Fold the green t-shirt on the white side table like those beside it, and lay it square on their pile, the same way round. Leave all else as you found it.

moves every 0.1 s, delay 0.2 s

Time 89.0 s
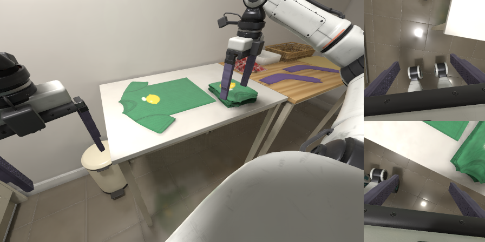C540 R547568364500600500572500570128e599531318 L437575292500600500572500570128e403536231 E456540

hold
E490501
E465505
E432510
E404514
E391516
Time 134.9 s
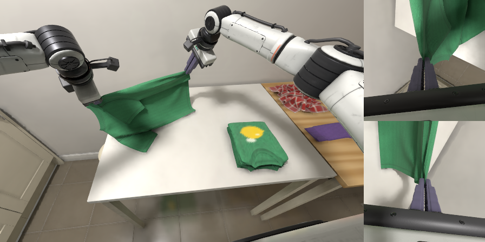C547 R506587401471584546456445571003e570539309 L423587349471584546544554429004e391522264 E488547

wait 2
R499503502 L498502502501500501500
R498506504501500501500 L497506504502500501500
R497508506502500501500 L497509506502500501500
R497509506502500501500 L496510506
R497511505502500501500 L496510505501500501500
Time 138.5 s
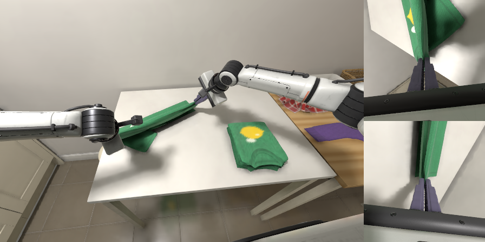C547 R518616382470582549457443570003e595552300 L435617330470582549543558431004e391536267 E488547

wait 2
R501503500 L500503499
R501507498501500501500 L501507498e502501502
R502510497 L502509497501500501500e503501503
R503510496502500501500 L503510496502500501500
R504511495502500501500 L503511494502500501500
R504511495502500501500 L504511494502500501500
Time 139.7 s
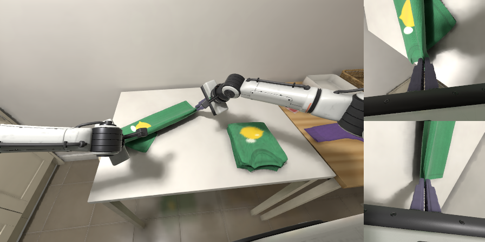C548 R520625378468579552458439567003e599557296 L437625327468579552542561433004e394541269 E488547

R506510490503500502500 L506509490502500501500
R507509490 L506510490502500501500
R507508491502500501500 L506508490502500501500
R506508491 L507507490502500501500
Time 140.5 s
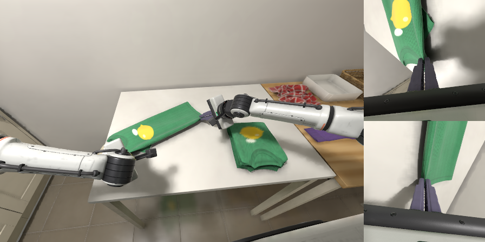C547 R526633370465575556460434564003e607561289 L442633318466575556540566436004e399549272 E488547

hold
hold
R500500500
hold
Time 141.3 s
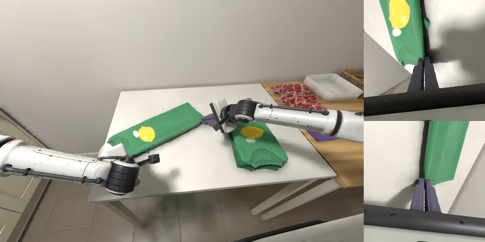C547 R527633368464574556460433563003e609561288 L443633316465575557539567437004e400549273 E488547

L500497500
L500498499
R501500499
L501500499
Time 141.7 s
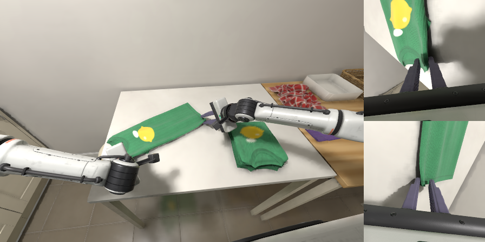C547 R527632368464574557460433563022e609561288 L443632316465575557539567437022e400548273 E488547

R502499497 L503499497
R504497494499500499505 L505498493499500499500
R506496491498500499500 L505496491498500499505
R505496491498500499500 L505496491498500499503
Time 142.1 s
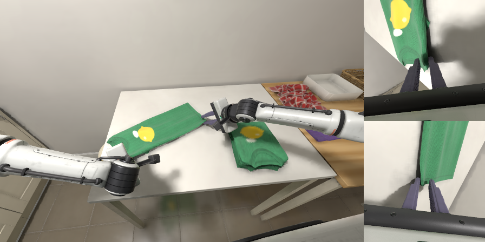C548 R528632366465575556460434563022e610560287 L445632314466575556540566436022e400548273 E488547

R505496491498500499500 L505496492498500499500
R506496492498500499504 L505496492498500499500
R505496491498500499500 L505496492498500499500
R505497491497500498503 L506496491498500499505
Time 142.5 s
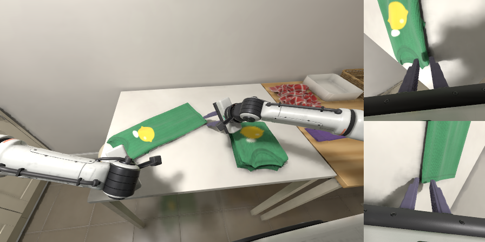C547 R530630363466577554459436565027e613558285 L447630311467577554541564434025e400548273 E488547

R504495494496500498500 L504495493497499498500
R502493497495500497510 L502493496495499497511
R501490498493500495500e494489509 L501491498493500495500
R501488498491500494510e491487512 L501488498491500494507
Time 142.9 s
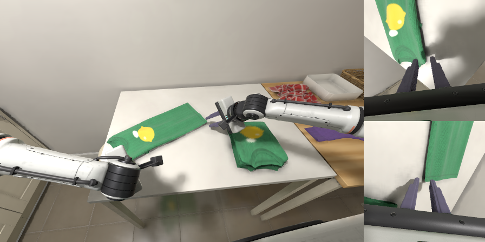C547 R532628360469581550457441569032e614556285 L448628308469581550543559432036e399546273 E488547

R502486498490500494500 L502487498490500494500
R502486497489500493507 L502485498489500494507
R502485497489500493500 L502485497489500493500
R501484497489500493506e492494508 L501484497489500493506e489486491
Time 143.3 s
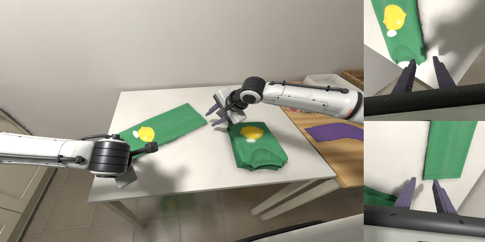C547 R533622359477590537452456576049e609551290 L449622307476590537547544424050e394541269 E488547

R501484497489500493500e483489514 L502485497489500493500e491487492
R502486498490500493505 L502485498490500493504
R501487498491500494500 L501487498491500494500
R501489497492500495500 L501489498493500496500
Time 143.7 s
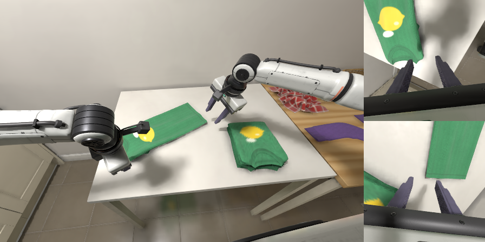C547 R533615357486596522449474582060e602546296 L450615305487597522551526418060e390536265 E488547

R501492499495500497500 L501493498495500497500
R501497500 L500497499
hold
hold
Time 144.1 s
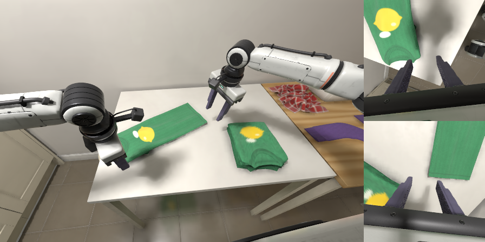C547 R534612357490598514448483583060e598544299 L450612305491599515552517416060e388535264 E488547

hold
B505500500
B518500500
L500501501 B533500501
B540500501
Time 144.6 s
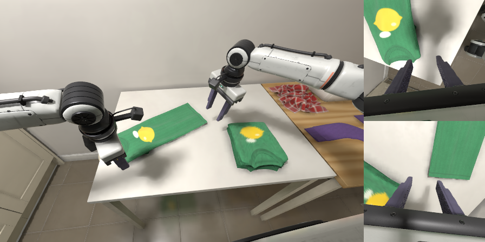C547 R534612357490598515448482583060e598545301 L450612305491598515552518416060e388535266 E488547

B536500501
B523500500
hold
hold
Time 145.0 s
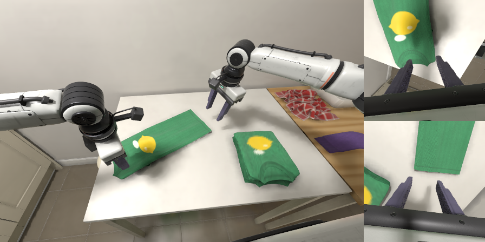C548 R534612356490598514448483583060e598544299 L450612304491599514552517416060e388535264 E488547

hold
hold
hold
hold
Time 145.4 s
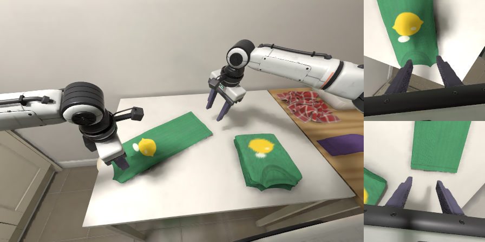C547 R534612357490598515448482583060e598544299 L450612305491598515552517416060e388535264 E488547

hold
R496501492499506500500 L501501509499506500500
R492502484497511500500 L503502518498511500500
R490502482497513499500 L504502521497513499500
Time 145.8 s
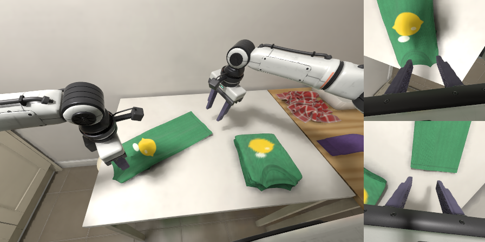C547 R533612356491598514451483585060e598544299 L450612306492599515549517415060e389535265 E488547

R490502482497513499500 L503502520497514499500
R489502481497514499500 L503502520497514499500
R490503481497514500500 L503502521497513500500
R490503482497513500500 L503502521498513500500
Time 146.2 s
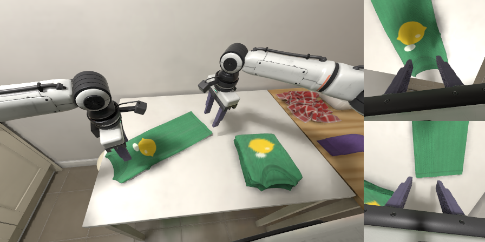C547 R529613347495599512469487594060e597545300 L452613315495599511531512406060e392536268 E488547

R490502482496513500500 L503502521498513499500
R489501481496513499500 L503502521498514499500
R489502481497513499500 L503502520498514500500
R490502481497513500500 L503502520498513500500
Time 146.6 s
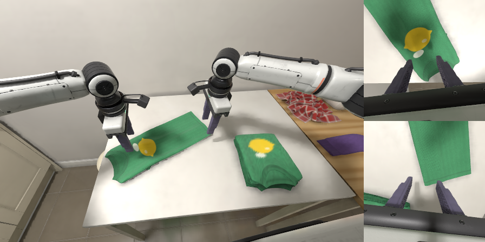C547 R524614339497600508489492599060e594546301 L453614324498600507511508401060e397538272 E488547

R490502481496513500500 L502502521498513500500
R490502482496513500500e494499503 L502502521497513499500
R490503482497513499500 L503502521497513499500e518501510
R489502481497513499500 L503502520498514500500e520500510
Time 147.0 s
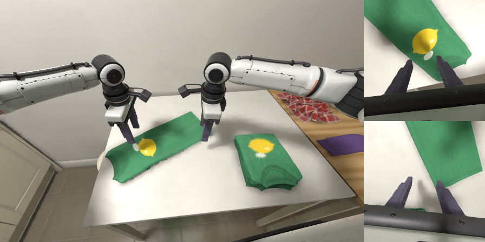C547 R520615331498600504509497600060e591546303 L454615333500600503491503400060e405540276 E488547

R489502482497513500500 L503502520499513500500
R490502489498511500500 L503503513499511500500
R490503496499509500500 L504503507500509500500
R489504499500508500500 L505503505501508500500
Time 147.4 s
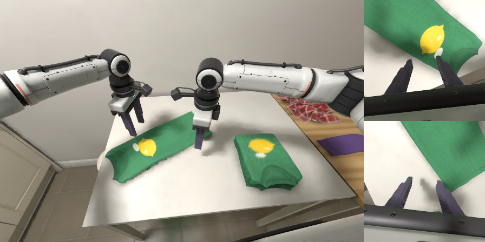C547 R515616324500600500527500596060e588547304 L456616341500600499472499404060e413541280 E488547

R488505499500509500500 L507504505501509500500
R486505499500511500500 L507505506501511500500
R485505499500512500500 L508506506500512500500
R484505499500512501500 L509506506500512500500
